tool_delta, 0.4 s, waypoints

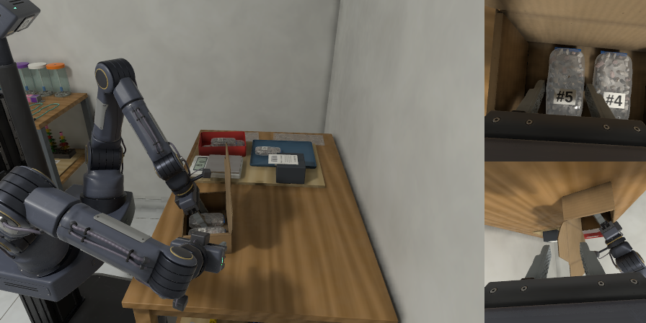R -73 570 626, 21 49 85, -97 -2 25, 45. L -126 715 914, 42 91 5, 10 1 -99, 62. Base. Camera 741, 0 48 88, 100 0 0

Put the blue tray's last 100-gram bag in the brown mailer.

R500500500500500500500 L531496434 B500500500
